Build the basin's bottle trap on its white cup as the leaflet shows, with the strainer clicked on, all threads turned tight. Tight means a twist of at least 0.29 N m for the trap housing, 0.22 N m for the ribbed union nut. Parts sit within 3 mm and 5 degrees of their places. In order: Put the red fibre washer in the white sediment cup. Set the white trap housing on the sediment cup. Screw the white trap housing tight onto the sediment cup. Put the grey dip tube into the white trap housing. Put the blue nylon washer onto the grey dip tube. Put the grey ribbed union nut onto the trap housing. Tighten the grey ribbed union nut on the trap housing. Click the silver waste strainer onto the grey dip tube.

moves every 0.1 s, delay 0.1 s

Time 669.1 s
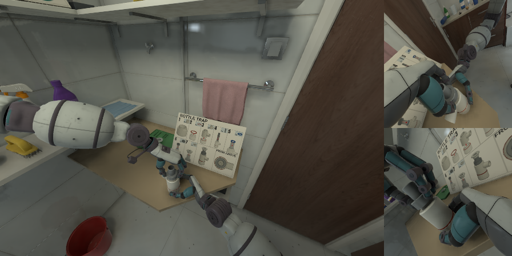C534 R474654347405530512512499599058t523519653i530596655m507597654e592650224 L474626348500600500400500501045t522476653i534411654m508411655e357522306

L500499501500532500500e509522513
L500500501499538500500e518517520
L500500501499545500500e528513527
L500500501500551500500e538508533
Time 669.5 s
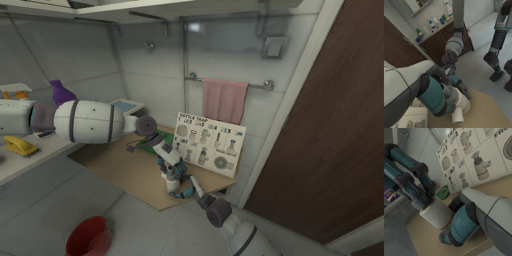C534 R474654347405530512512499599058t523519653i530596655m507597654e592650224 L474627348500600500415500553045t522476653i534411654m508411655e364531314

L500500501500555500500e544504535
L500499501500556501500
L500500502500556502500e550498532
L500500501500556502500e549492528
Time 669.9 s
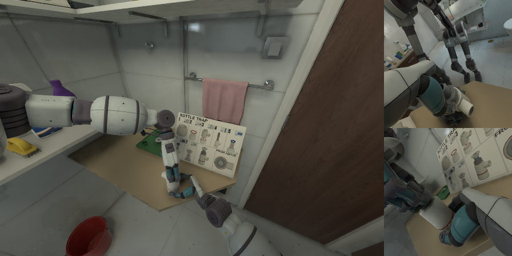C534 R474654347405530512512499599058t523519653i530596655m507597654e592650224 L474626348502600500481500598045t522476653i534411654m509411655e381532327

L500499501500556502500e545491523
L499500501500555502500e542490519
L499500502501555502500
L499499501502554502500e533482511
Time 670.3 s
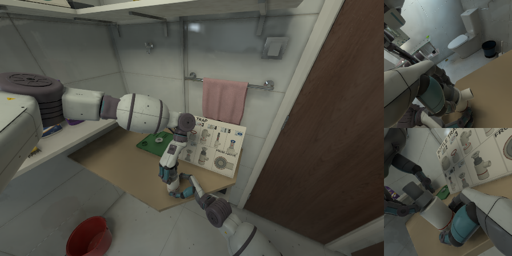C534 R474654347405530512512499599058t523519653i530596655m507597654e592650224 L474627348502600499559500581045t522476653i534411654m509411655e397529334

L499499501502545502500e526477507
L499499501501533502500
L499499502501518501500
hold
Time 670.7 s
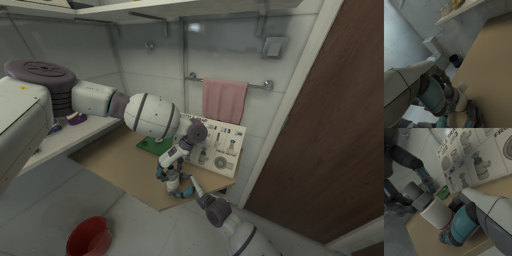C534 R474654347405530512512499599058t523519653i530596655m507597654e592650224 L474627348501600499591500542045t522476653i534411654m509411655e403523336

hold
hold
Lt500487498i499507499m500507498
L499499501500497501500t500496500i500502500m500502500
L499499501500488501500t500501500i500499500m500499500
